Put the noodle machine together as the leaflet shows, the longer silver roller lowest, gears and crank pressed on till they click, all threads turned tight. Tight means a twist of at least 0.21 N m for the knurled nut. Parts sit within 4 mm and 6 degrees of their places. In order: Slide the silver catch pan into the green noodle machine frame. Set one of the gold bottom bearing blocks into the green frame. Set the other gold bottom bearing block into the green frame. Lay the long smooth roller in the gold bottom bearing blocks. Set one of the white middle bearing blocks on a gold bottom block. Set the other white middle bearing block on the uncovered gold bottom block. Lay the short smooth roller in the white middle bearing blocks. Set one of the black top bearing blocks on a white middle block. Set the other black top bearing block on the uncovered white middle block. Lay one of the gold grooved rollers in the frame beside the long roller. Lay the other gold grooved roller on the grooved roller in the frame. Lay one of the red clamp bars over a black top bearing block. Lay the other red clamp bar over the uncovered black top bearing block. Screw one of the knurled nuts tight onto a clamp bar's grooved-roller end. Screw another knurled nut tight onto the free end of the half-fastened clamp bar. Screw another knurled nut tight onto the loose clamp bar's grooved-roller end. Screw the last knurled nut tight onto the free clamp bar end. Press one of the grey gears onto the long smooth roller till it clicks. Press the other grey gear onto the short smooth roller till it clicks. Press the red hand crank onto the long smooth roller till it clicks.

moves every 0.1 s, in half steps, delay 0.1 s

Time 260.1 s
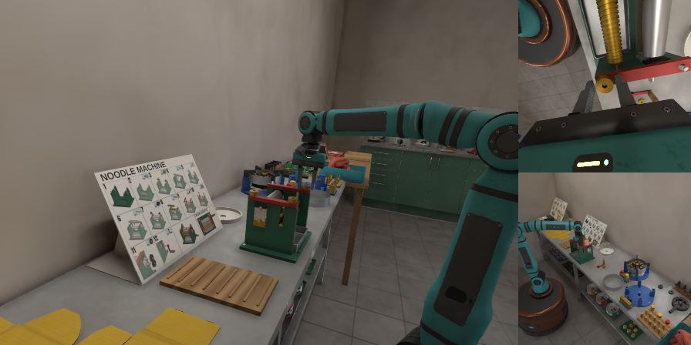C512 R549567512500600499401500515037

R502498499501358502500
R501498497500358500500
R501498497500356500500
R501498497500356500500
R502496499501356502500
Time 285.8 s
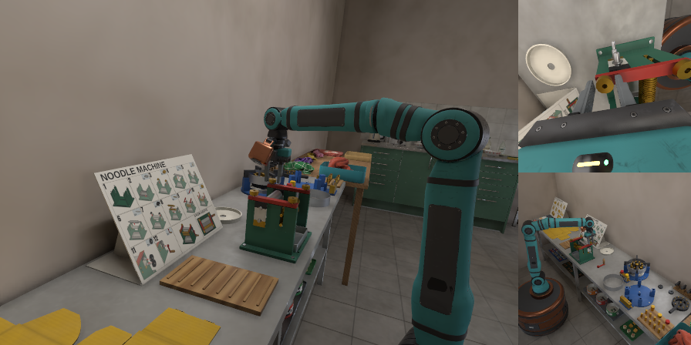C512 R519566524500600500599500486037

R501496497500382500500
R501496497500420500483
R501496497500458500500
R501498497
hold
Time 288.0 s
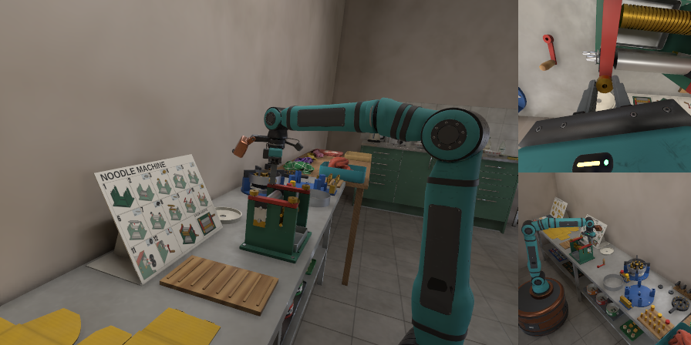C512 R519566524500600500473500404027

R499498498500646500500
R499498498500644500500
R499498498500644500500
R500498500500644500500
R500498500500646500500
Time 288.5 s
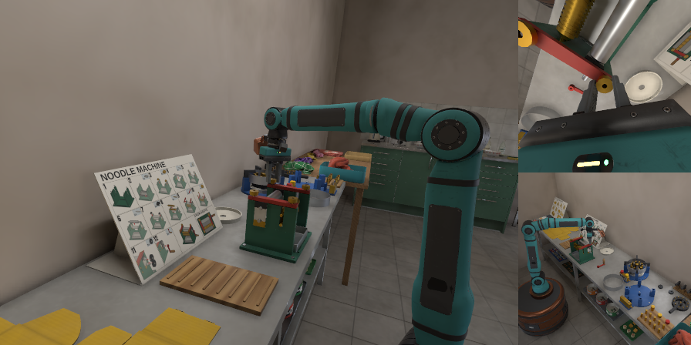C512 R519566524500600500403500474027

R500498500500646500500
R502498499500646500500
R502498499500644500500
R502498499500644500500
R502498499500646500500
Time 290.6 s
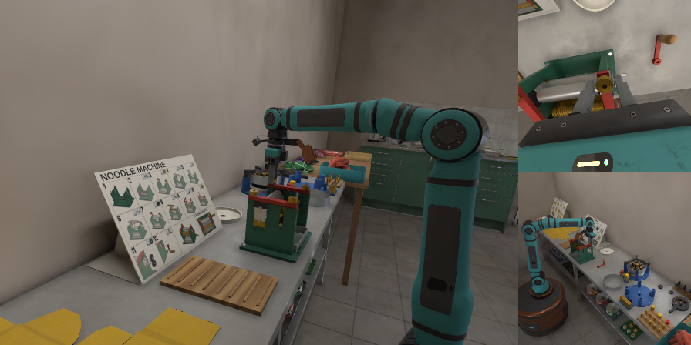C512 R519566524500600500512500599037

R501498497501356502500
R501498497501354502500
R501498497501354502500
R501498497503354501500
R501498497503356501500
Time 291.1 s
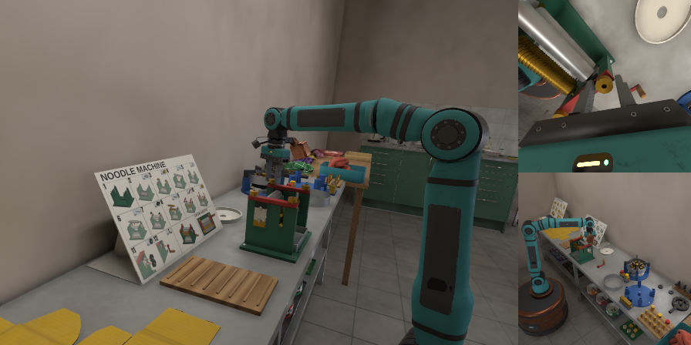C512 R519566524500600499420500560037

R503496497503356501500
R503496497500356500500
R504496498500354500500
R502498499500354500500
R501498497501354502500
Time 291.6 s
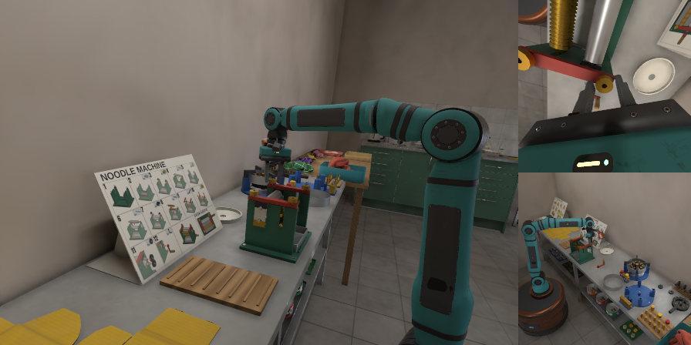C512 R519566524500600500408500461037

R501498497501356502500
R501496497501356502500
R501496497500356500500
R501496497500354500500
R501498497500354500500
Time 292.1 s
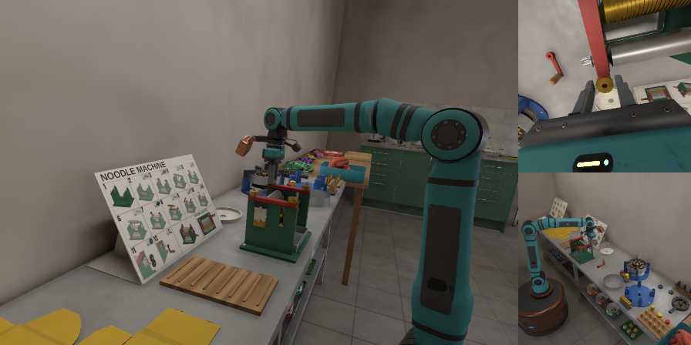C512 R519566524500600500487500401037

R502498499498354501500
R502498499498356501500
R502498499500356500500
R501498497500356500500
R501496497500354500500
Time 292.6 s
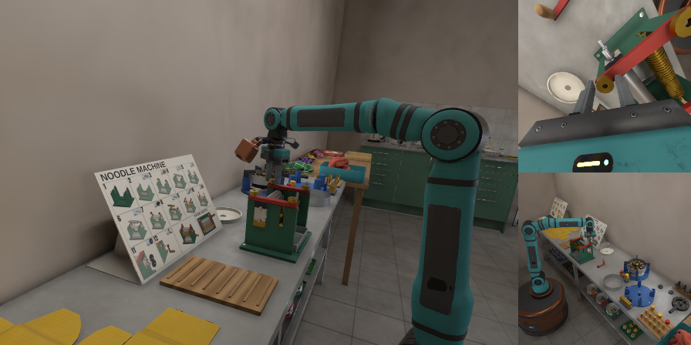C512 R519566524500600500579500439037

R501496497500354500500
R501498497500356500500
R501498497500384500500
R501498497500420500483
R501496497499458498500
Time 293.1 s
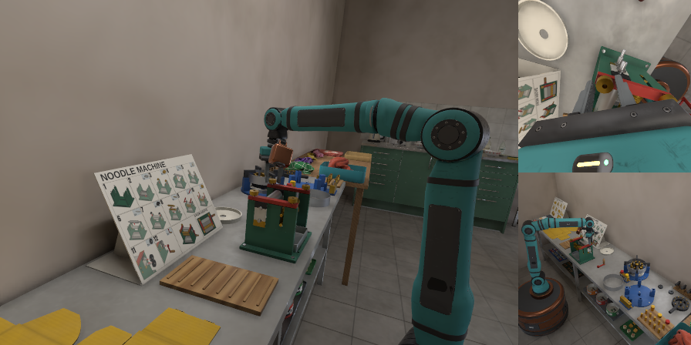C512 R519566524500600500595501530037

hold
hold
hold
R501498497502500499492
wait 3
R501498497500546500500
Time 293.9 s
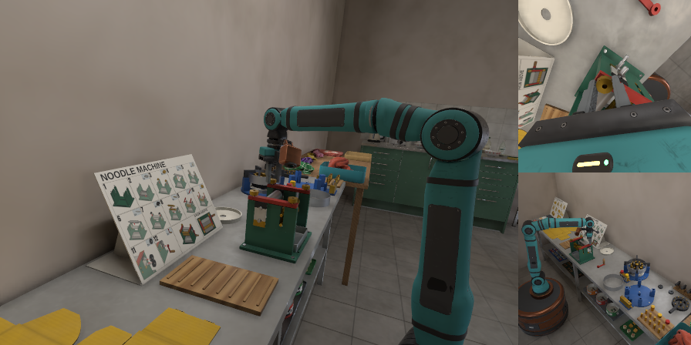C512 R519566524500600500591500542027

R501498497500592500500
R501498497500630500500
R501498497500640500500
R501498497500644500500
R501498497500644500500
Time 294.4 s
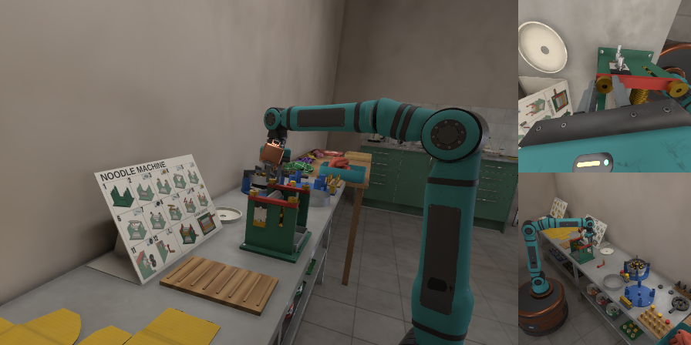C512 R519566524500600500596500473027

R501498497500646500500
R501498497500646500500
R501498497500646500500
R499498498500646500500
R499498498500644500500
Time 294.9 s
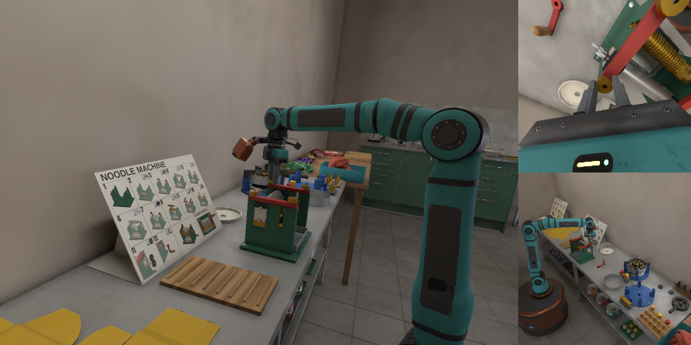C512 R519566524500600500525500403027

R499498498500644500500
R499498498500644500500
R499498498500646500500
R499498498500646500500
R499498498500646500500
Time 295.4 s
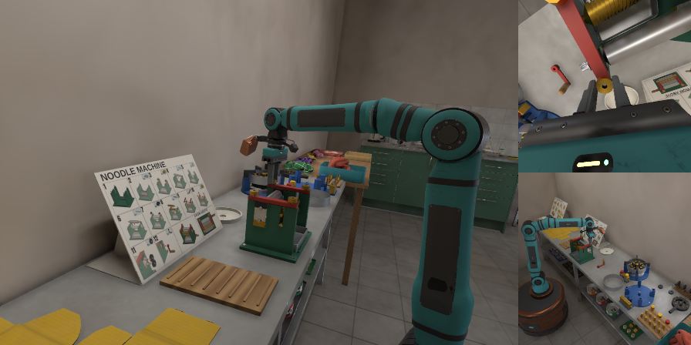C512 R519566523500600500429500430027

R500498500500646500500
R500498500500646500500
R500498500500646500500
R500498500500644500500
R500498500500644500500
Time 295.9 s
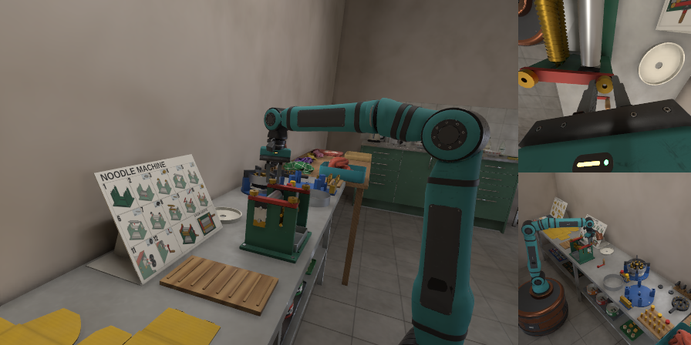C512 R519566523500600500404500526027

R502498499500644500500
R502498499500646500500
R502498499500646500500
R502498499500646500500
R502498499500646500500
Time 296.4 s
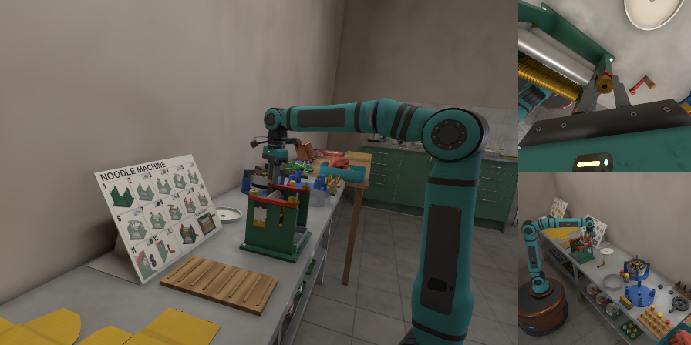C512 R519566524500600500474500597027

R502498499500644500500
R502498499500618500500
R502498499500580500510
R501498497500542500500
hold
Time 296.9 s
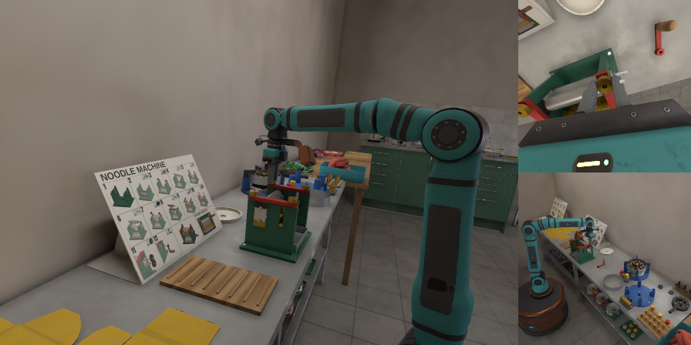C512 R519567524500600500554500584037

hold
hold
hold
R502496499500454500500
R502496499500408500500
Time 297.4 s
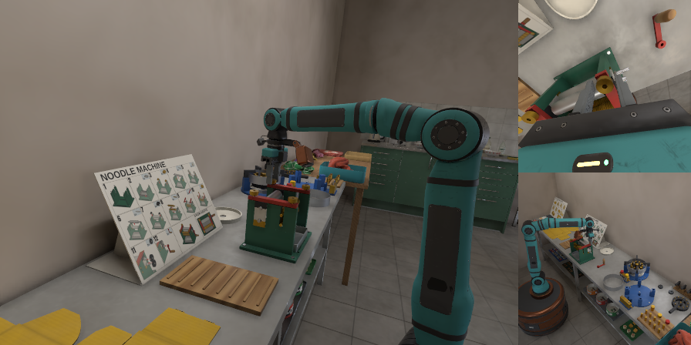C512 R519567524500600500554500584037

R501498497500372500500
R501498497500360500500
R501498497500358500500
R501496497500358500500
R501496497501356502500
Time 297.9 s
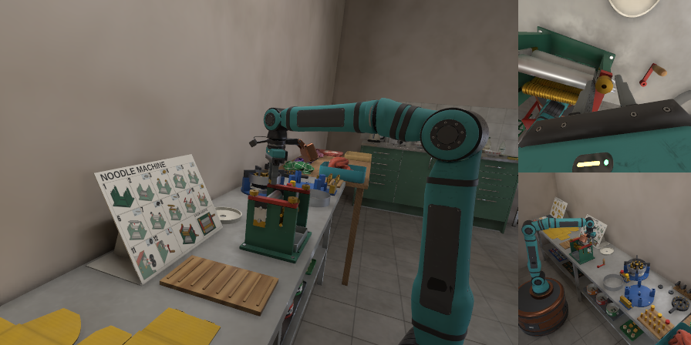C512 R519567524500600500462500593037

R503498497501356502500
R503498497501356502500
R501498497503358501500
R501496497503358501500
R501496497501356502500
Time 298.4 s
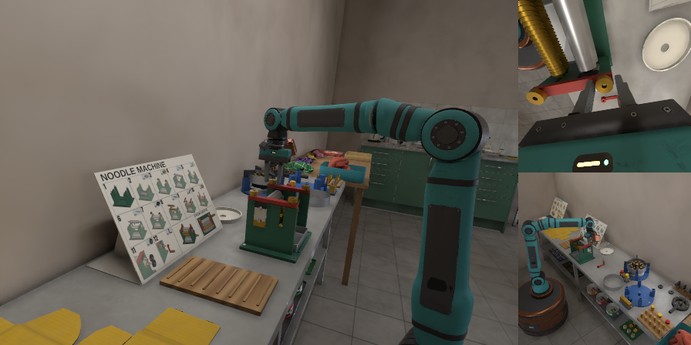C512 R519567524500600500401500515037

R501496497500356500500
R501498497500356500500
R501498497501356502500
R503498497501358502500
R503498497501358502500
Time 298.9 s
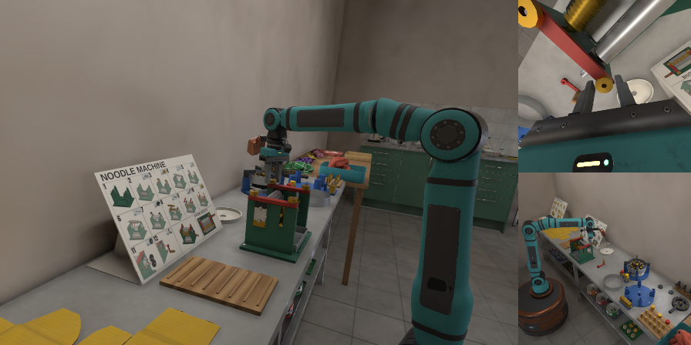C512 R519567524500600500436500423037

R502498499500358500500
R502498499500356500500
R502496499500362500500
R501496497498394501500
R501496497498432501483
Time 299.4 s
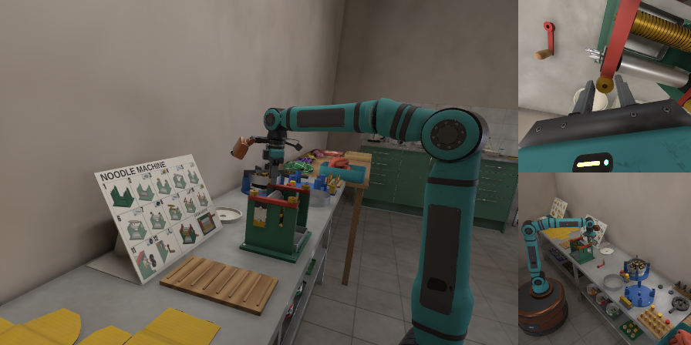C512 R519566524500600500528500404037

hold
R501498497500488500500
hold
hold
R501498497500500500491
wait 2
R501498497500546500500
